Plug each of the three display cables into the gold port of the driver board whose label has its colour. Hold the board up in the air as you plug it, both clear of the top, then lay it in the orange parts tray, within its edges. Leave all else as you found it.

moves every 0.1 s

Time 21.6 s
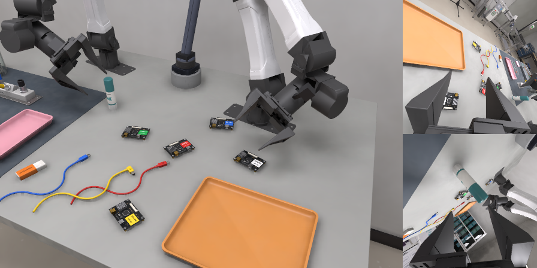C538 R427613447578551464560454565075 L523610386428553455431457558075

R500500500500500500460
R500493499500500500460 L500494500499501499500
R500482497500500501460 L499486499498502498500
R499471490501500503500 L497476499495507493500
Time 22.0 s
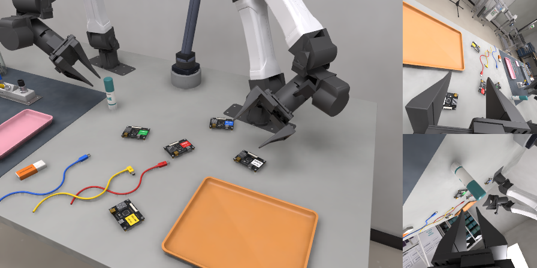C538 R427610446578551464560454565027 L522607386428553455431458560075

R500463483502500505500 L495470499490514487500
R502464475503499507500 L491473499484522480500
R503472470504499510500 L488481498479529475500
R505484467504499511500 L486492498477533472500
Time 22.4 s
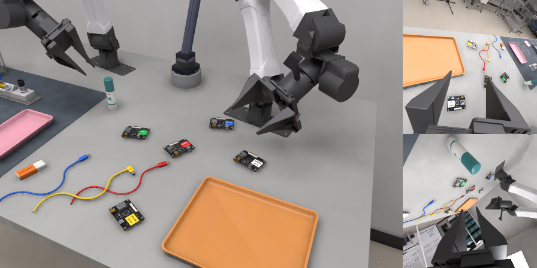C538 R427599437573559466564458565027 L519599384431562461444488582075

R506492465503500512500 L486499498476536471500
R508498464502501512500 L487504498474537472500
R509502463501501512500 L488507496473537472500
R511505463501501512500 L488510494473537473500
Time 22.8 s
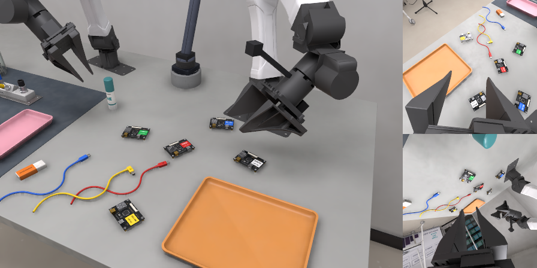C538 R430598425564570467570467564027 L515600383439573469485528595075

R513508462500501512500 L489512491472538473500
R515511462499502511500 L490513488472538474500
R518513463499502511500 L490513485471539474500
R520515464498503510500 L489512482471539474500
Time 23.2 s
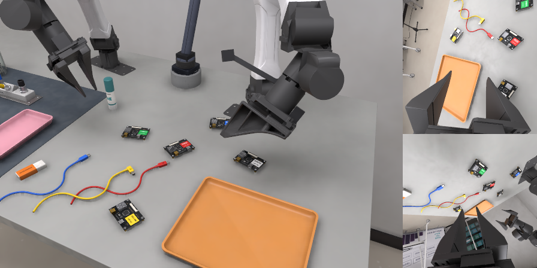C538 R435601412553577465575477562027 L511604379449580468538554575075

R522516463497503510500 L488510479471538475500
R523518465497503509500 L486508476470538475500
R525519466497503509500 L485506473470538476500
R526522468497503508500 L481503471470537476500
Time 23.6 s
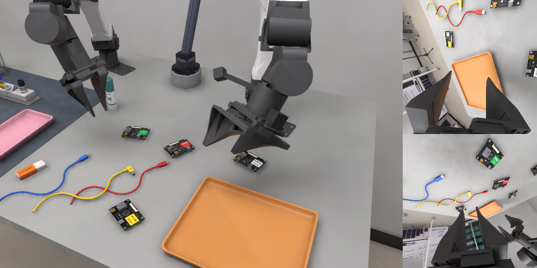C538 R443607401543581460579488560027 L506607371457581461579555528075

R526524470496503507500 L479500470470536476500
R526528472496503506500 L474496469469536476500
R525530475496503506500 L471492469468536476500
R523532479497503505500 L469488471470533478500
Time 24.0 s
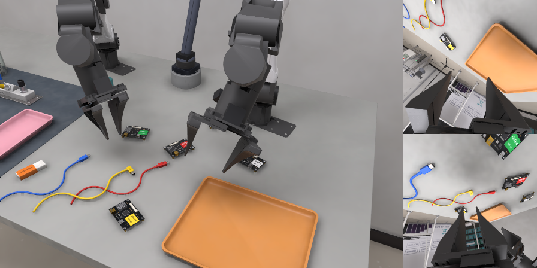C538 R451616392536582455581496558027 L497606360460576449592531474075

R518533484498503504500 L469485474472529480500
R513530489 L472484479477524484500
R509525492 L475484484481519487500
R506520495 L481487489486513491500
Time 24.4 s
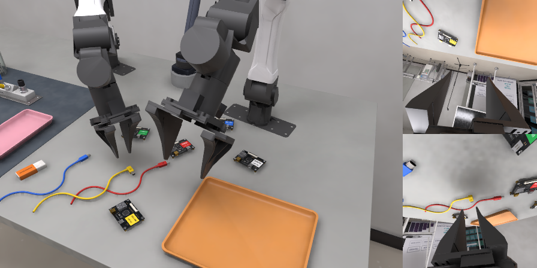C538 R456625388533582453583499556027 L488601354459569441584503445075

R504516498 L487491492491509494500
R502512500 L492495495495505496500
hold
L498497498498501499500
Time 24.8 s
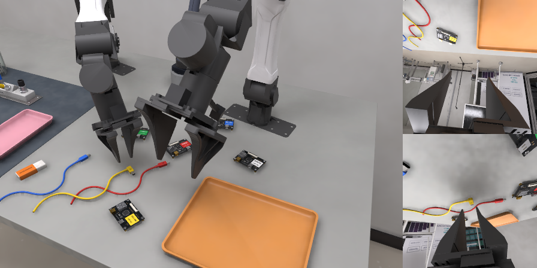C538 R456627387533582453583499556027 L485599353458568440580496440075

hold
hold
R505510498500501500500
R509513496498501499500
R510516495497501499500
